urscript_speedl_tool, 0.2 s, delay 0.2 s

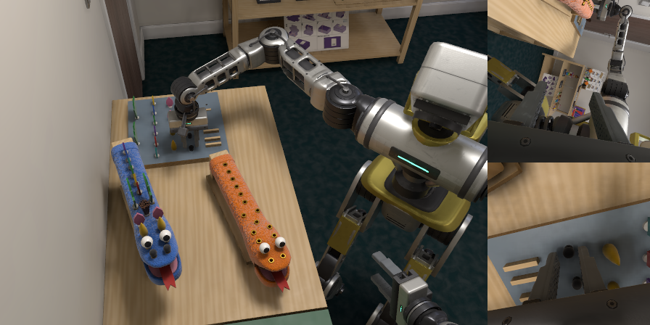R -157 1055 989, 0 100 0, -99 0 -16, 25. L 293 904 482, -37 31 88, -11 -95 28, 56. Base. Camera 1107, 0 76 65, 100 -1 0

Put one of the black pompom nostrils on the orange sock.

speedl(in_tool([0.000, -0.001, 0.002, 0.00, 0.00, 0.00]), a=5) # right
rq_move(196) # right
speedl(in_tool([0.000, 0.000, 0.000, 0.00, 0.00, 0.00]), a=5) # left
rq_move(125) # left
set_base([0.000, 0.000, 0.00])
